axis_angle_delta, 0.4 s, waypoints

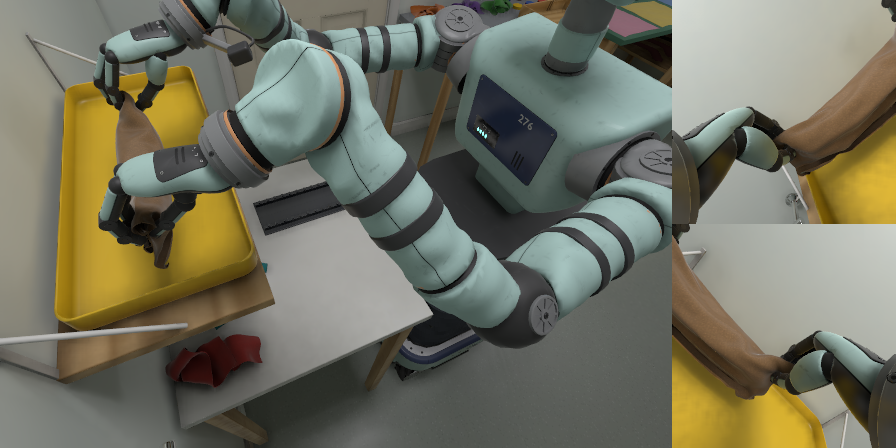R 694 -124 437, 43 3 -90, 90 6 43, 1, tips 14 34 103, 18 48 105, 3 49 105. L 694 90 437, 43 -3 -90, -90 6 -43, 0, tips 13 -36 102, 18 -48 104, 3 -48 104. Base. Camera 614 335 709, -26 -53 -80, -91 41 3

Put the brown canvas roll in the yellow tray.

right position: 2.0 0.0 -0.8; rotation: 0.38 -0.92 -0.01 1.4; gripper: 0.0; thumb: 0.1 0.8 -0.3; index: -0.1 -0.5 -0.2; middle: 0.0 -0.2 -0.1
left position: 2.0 0.0 -0.8; rotation: -0.02 -1.00 0.00 1.3; gripper: 0.0; thumb: 0.1 -0.4 -0.1; index: 0.0 0.4 -0.1; middle: 0.0 0.0 0.0
